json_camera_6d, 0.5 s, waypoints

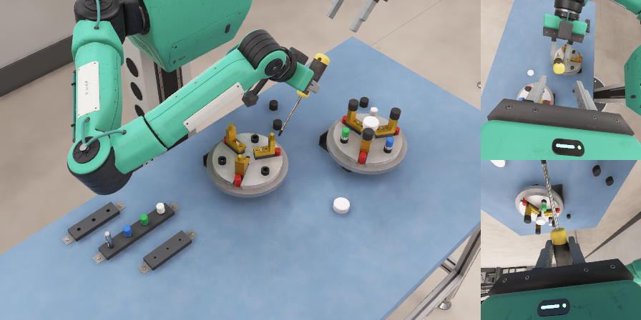R 149 -169 1270, 52 16 84, -69 -51 52, 31. L 220 -301 1233, -49 83 27, -66 -56 50, 56. Base. Camera 1116, 0 -66 -75
{"right": {"position": [0.149, -0.169, 1.270], "rotation": [-0.509, 0.847, 0.155, -0.688, -0.508, 0.518], "gripper": 0.031}, "left": {"position": [0.220, -0.301, 1.233], "rotation": [-0.569, -0.068, -0.820, -0.659, -0.558, 0.504], "gripper": 0.056}, "base": [0.000, 0.000, 0.000]}

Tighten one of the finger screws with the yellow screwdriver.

{"right": {"position": [0.149, -0.182, 1.269], "rotation": [-0.530, 0.819, 0.219, -0.656, -0.560, 0.506], "gripper": 0.000}, "left": {"position": [0.201, -0.267, 1.243], "rotation": [-0.568, -0.068, -0.820, -0.660, -0.557, 0.504], "gripper": 0.056}, "base": [0.000, -0.001, 0.000]}
